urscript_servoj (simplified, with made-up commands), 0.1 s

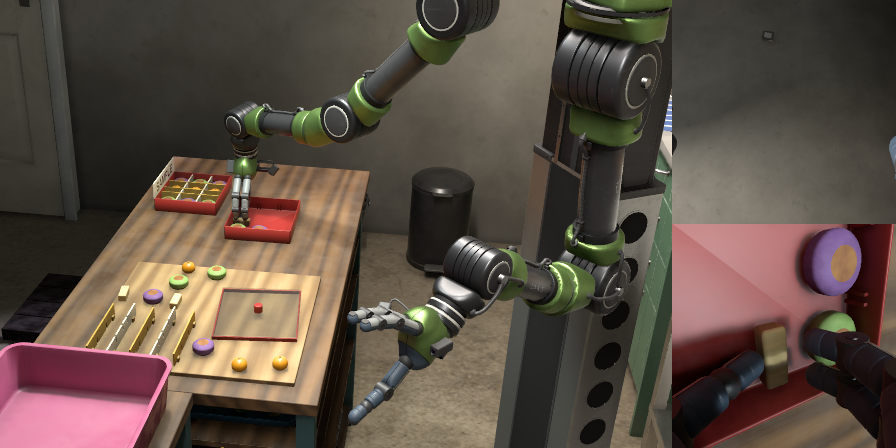R joints 63 35 45 -8 -74 -125, 367 -693 32, 22 44 -87, 39 78 50, 24, tips 0 -21 146, 12 20 147, -12 20 146. L joints 20 -15 135 0 -69 0, 531 383 334, 94 34 0, 0 0 -100, 126, tips 0 75 145, 12 -74 147, -12 -74 147. Torso joints 679. Base. Camera 946 1251 1023, -35 -82 -45, -92 38 3
right: servoj([1.0990, 0.6163, 0.7860, -0.1476, -1.2961, -2.1737])
right: rq_move(206)
right: set_thumb([0.000, -0.021, 0.146])
right: set_index([0.012, 0.020, 0.147])
right: set_middle([-0.012, 0.020, 0.146])
left: servoj([0.3490, -0.2671, 2.3478, 0.0017, -1.2026, 0.0026])
left: rq_move(0)
left: set_thumb([0.000, 0.075, 0.145])
left: set_index([0.012, -0.074, 0.147])
left: set_middle([-0.012, -0.074, 0.147])
set_torso([0.679])
set_base([0.000, 0.000, 0.0000])

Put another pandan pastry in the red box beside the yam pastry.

right: servoj([1.0940, 0.6176, 0.7834, -0.1502, -1.2966, -2.1683])
right: rq_move(205)
set_base([0.000, 0.000, -0.0004])
